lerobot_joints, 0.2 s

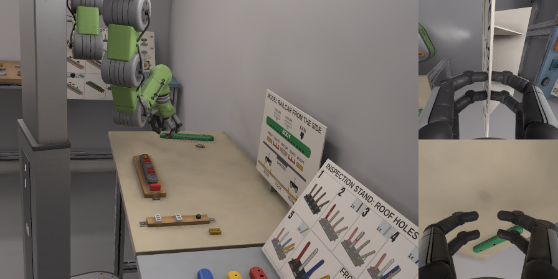R joints -48 -6 22 92 136 116 74, 382 104 66, 23 11 -97, -42 91 0, 29, tips 18 -22 131, 18 22 131, -18 23 131, -18 -23 131. L joints 78 -22 89 68 116 153 -64, 176 624 328, 8 33 -94, 21 92 34, 0, tips 19 6 130, 18 -8 129, -18 -8 129, -18 7 130. Torso joints 832. Base. Camera -419 -1501 681, 50 80 -33, 86 -50 9
{"right_j1.pos": -48.4, "right_j2.pos": -6.0, "right_j3.pos": 21.8, "right_j4.pos": 92.3, "right_j5.pos": 135.7, "right_j6.pos": 115.6, "right_j7.pos": 74.2, "right_grip.pos": 23, "right_thumb_x.pos": 18.4, "right_thumb_y.pos": -22.5, "right_thumb_z.pos": 130.8, "right_index_x.pos": 18.4, "right_index_y.pos": 22.4, "right_index_z.pos": 130.6, "right_middle_x.pos": -18.4, "right_middle_y.pos": 22.7, "right_middle_z.pos": 131.0, "right_ring_x.pos": -18.4, "right_ring_y.pos": -22.6, "right_ring_z.pos": 131.0, "left_j1.pos": 77.6, "left_j2.pos": -22.0, "left_j3.pos": 88.5, "left_j4.pos": 67.9, "left_j5.pos": 116.3, "left_j6.pos": 152.6, "left_j7.pos": -64.4, "left_grip.pos": 0, "left_thumb_x.pos": 19.5, "left_thumb_y.pos": 6.0, "left_thumb_z.pos": 130.4, "left_index_x.pos": 18.4, "left_index_y.pos": -8.1, "left_index_z.pos": 129.3, "left_middle_x.pos": -18.4, "left_middle_y.pos": -8.1, "left_middle_z.pos": 129.0, "left_ring_x.pos": -18.4, "left_ring_y.pos": 6.5, "left_ring_z.pos": 129.8, "t1.pos": 831.7, "forward.pos": 0.0, "left.pos": 0.0, "turn_left.pos": 0.0}

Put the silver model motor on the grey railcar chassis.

{"right_j1.pos": -46.0, "right_j2.pos": -0.8, "right_j3.pos": 19.7, "right_j4.pos": 87.5, "right_j5.pos": 132.7, "right_j6.pos": 115.4, "right_j7.pos": 86.9, "right_grip.pos": 23, "right_thumb_x.pos": 18.4, "right_thumb_y.pos": -22.4, "right_thumb_z.pos": 130.9, "right_index_x.pos": 18.4, "right_index_y.pos": 22.9, "right_index_z.pos": 130.6, "right_middle_x.pos": -18.4, "right_middle_y.pos": 22.8, "right_middle_z.pos": 130.9, "right_ring_x.pos": -18.4, "right_ring_y.pos": -22.7, "right_ring_z.pos": 130.9, "left_j1.pos": 77.6, "left_j2.pos": -22.2, "left_j3.pos": 88.4, "left_j4.pos": 68.5, "left_j5.pos": 116.5, "left_j6.pos": 152.5, "left_j7.pos": -64.3, "left_grip.pos": 0, "left_thumb_x.pos": 19.3, "left_thumb_y.pos": -10.1, "left_thumb_z.pos": 119.5, "left_index_x.pos": 17.4, "left_index_y.pos": 19.9, "left_index_z.pos": 99.8, "left_middle_x.pos": -18.4, "left_middle_y.pos": 18.9, "left_middle_z.pos": 102.0, "left_ring_x.pos": -18.4, "left_ring_y.pos": -19.5, "left_ring_z.pos": 108.8, "t1.pos": 831.8, "forward.pos": 0.0, "left.pos": 0.0, "turn_left.pos": 0.0}
